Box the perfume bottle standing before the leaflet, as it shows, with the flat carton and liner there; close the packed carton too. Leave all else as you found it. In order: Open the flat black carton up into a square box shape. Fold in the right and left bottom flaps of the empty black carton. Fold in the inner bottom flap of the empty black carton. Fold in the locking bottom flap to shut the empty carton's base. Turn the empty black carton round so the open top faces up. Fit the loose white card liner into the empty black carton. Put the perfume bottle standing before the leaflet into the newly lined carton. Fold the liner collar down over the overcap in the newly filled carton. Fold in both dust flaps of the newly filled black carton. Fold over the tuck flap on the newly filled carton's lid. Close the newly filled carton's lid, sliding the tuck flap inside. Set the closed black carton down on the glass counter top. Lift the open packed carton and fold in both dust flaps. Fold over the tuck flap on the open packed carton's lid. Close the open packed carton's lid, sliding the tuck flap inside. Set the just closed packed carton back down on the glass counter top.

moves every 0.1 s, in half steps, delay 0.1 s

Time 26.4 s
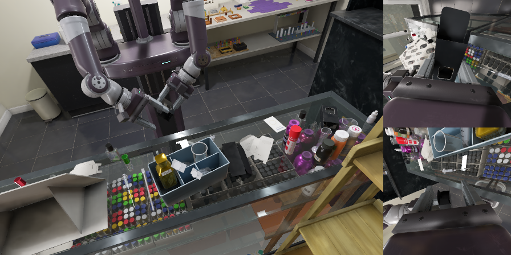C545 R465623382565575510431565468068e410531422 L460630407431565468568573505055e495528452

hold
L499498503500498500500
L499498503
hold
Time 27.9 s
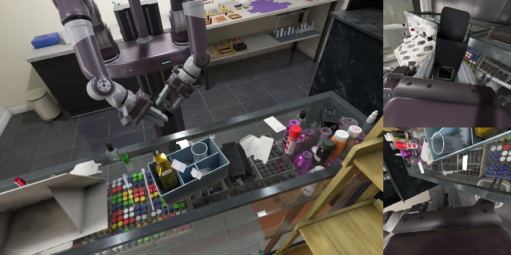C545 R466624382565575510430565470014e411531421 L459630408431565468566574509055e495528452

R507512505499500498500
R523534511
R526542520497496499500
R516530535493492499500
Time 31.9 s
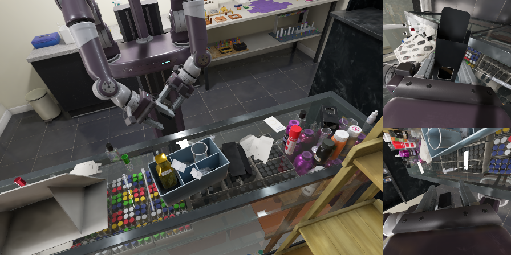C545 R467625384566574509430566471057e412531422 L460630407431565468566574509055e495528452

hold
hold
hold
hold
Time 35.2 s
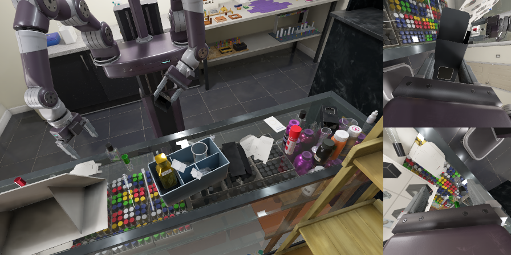C545 R386643373507600501520497598094e385535417 L458625413432559458431429512055e495523452

R464598500495430512500
R479592502497454508500 L499498503502500499500
R490572503498478505500
R497540504 L502498504500500500500
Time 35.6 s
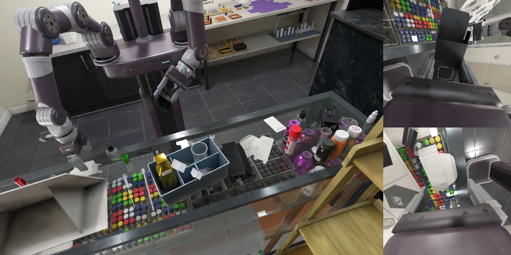C545 R380662372501600500476500597094e383548410 L458625413432560458430429512055e495523452

R500512504498500501500
R502500504
hold
hold
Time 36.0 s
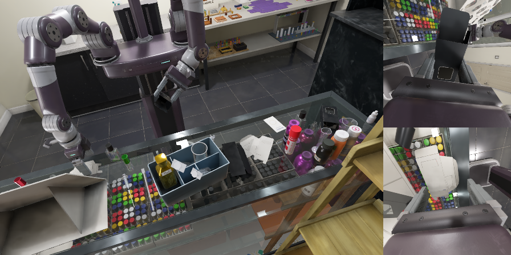C545 R380665373500600500475500597094e383550410 L458625414432560458431429512055e495523452

hold
R501500502
R504502498
R505506497500498500500
R507506496
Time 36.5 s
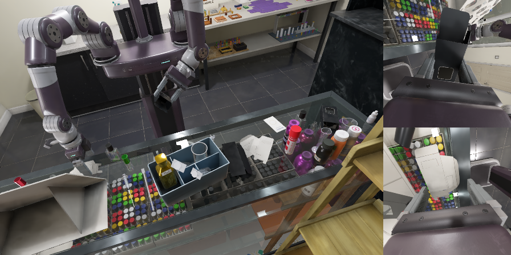C545 R380666372500600500475500597094e383551409 L458625413432560458431429512055e495523452

R507506496
R507506496
R507506496
R504506498
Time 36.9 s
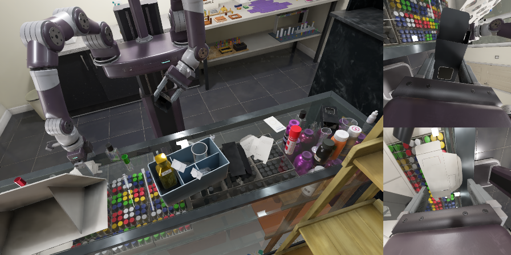C545 R381668371500600500474500597094e384553408 L458625413432560458431429512055e495523452

R502506499
R501504502
R501504502
R499506503
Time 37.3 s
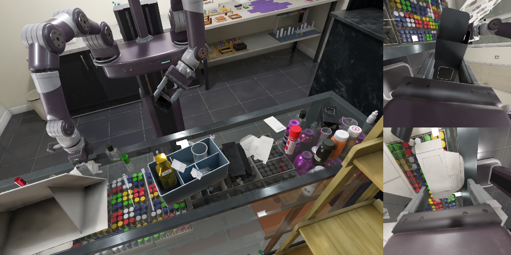C545 R382669370500600500474500597094e384554408 L458625413432560458431429512055e495523452

R499506503
R502504504
R501498502
hold
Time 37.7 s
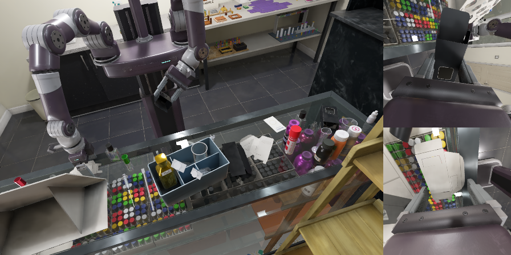C545 R382670370500600499474500597094e384555408 L458625414432560458431429512055e495523452

hold
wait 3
R502498504
R502496504500500500497
hold
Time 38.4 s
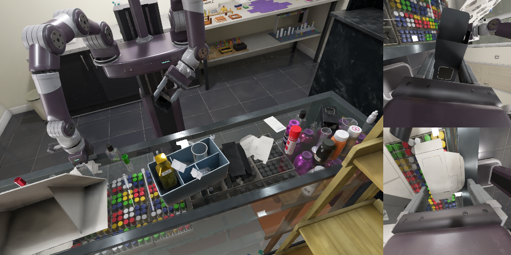C545 R382670370500600500474500597094e384554408 L458625413432560458431429512055e495523452

R501498502500500500497
hold
R499498503500500500497
hold
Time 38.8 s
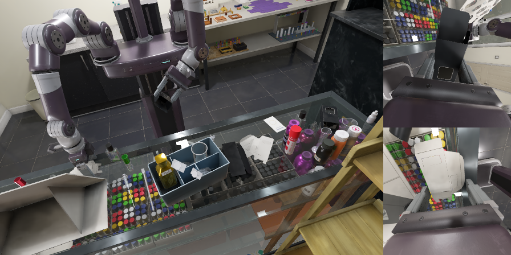C545 R382670370500600500474500597084e384554408 L458625413432560458431429512055e495523452

R502498504500500500497
R502498504
R501498502500500500497
hold
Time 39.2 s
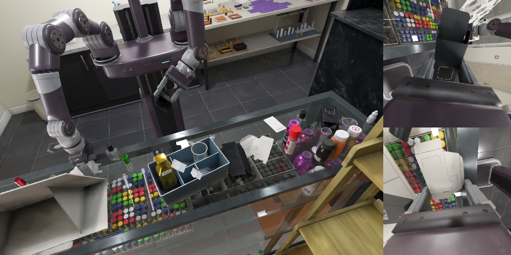C545 R382670371500600500474500597078e384554408 L458625413432560458431429512055e495523452

R501498502498500501497
hold
R502498504500500500497
R499498503
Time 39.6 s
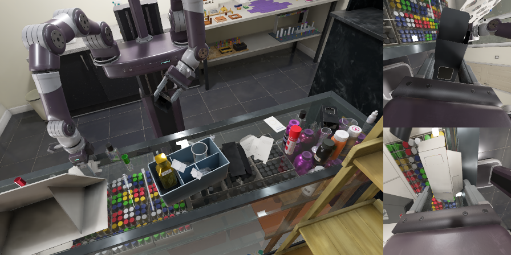C545 R382670370500600499474500597072e384554408 L458625413432560458431429512055e495523452

R499498503500500500497
hold
R501498502500498500497
hold
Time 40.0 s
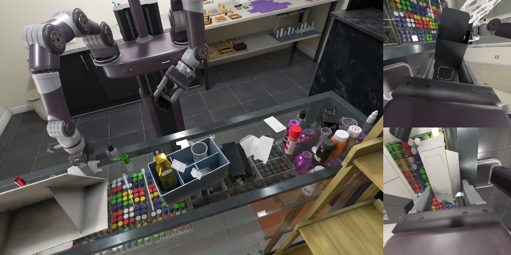C545 R382670370500600500474500597066e384554408 L458625413432560458431429512055e495523452

R501498502500500500497
hold
R502498504500500500497
hold
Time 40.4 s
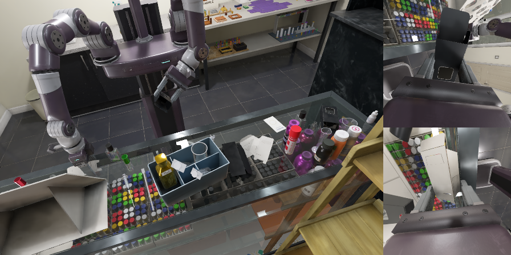C545 R382670370500600500474500597060e384554408 L458625413432560458431429512055e495523452

R501498502500500500497
hold
R499498503500500500497
hold
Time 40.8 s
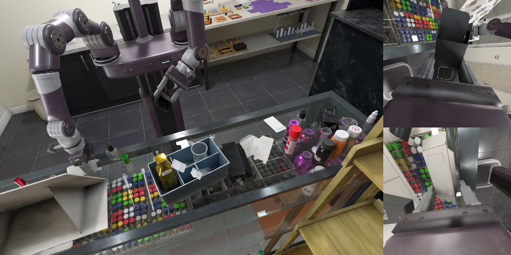C545 R382670370500600500474500597054e384555408 L458625413432560458431429512055e495523452

R501496502498500501497
hold
R502498504500500500497
hold
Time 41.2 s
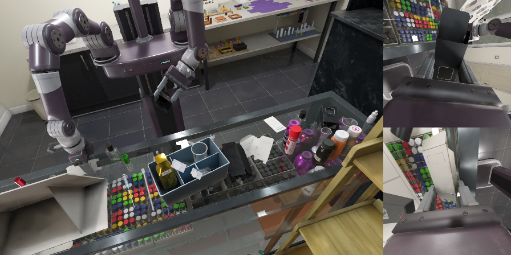C545 R382670370500600499474500597052e384554408 L458625413432560458431429512055e495523452

hold
R501498502500500500496
R501498502500500500508
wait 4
R503472501495500503500
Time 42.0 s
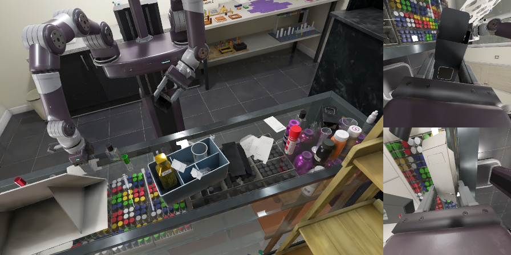C545 R382670370500600500474500597051e384554408 L458625413432560458431429512055e495523452

R508444498491498509500
R524416494481498516500
R542404490472500521500
R561400482461510511500
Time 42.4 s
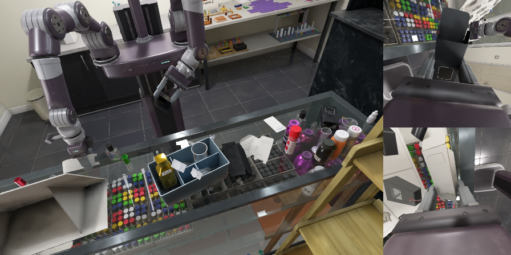C545 R386655369490599487473510596051e391541415 L458625413432560458431429512055e495523452

R574404482454518494500
R586410483456522471500
R591416485461522455500
R596420485466520448500
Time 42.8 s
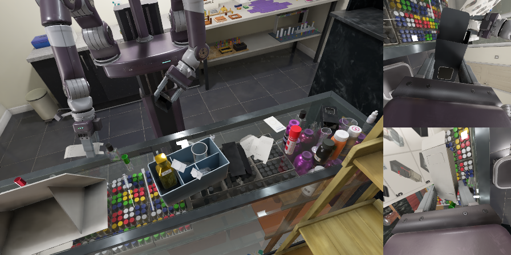C545 R403636365501591458491542590052e397528429 L458625414432560458431429512055e495523452

R600424485471518443500
R606430488480514438500
R610430491485510436500
R610432495492508432500
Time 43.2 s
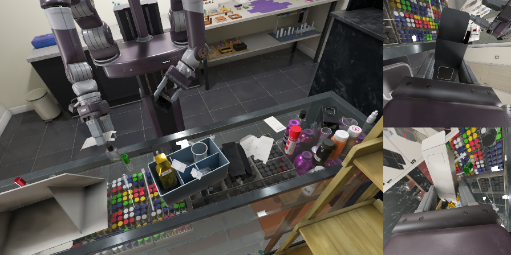C545 R425620362530576443521553582052e400519432 L458625413432560458431429512055e495523452

R607434499498504429500
R605440503506500427500
R600446503513498428500
R594452504523494430500
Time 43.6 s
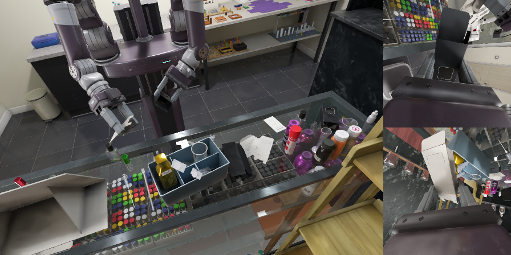C545 R447608363562555445544533583052e401519431 L458625414432560458431429512055e495523452

R589458506530490431500
R582464512535486433500
R574470516540484434500
R564476519547480438500
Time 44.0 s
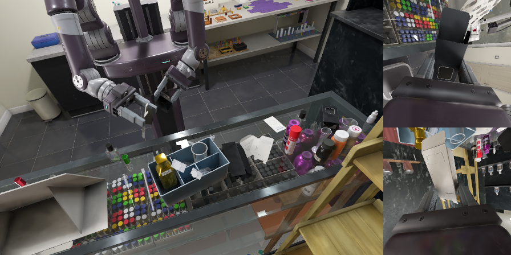C545 R464600366587532463542490590052e404525424 L458625413432560458431429512055e495523452

R553482520553476441500
R545490522557472448500
R537496524559468452500
R530498527560462458500
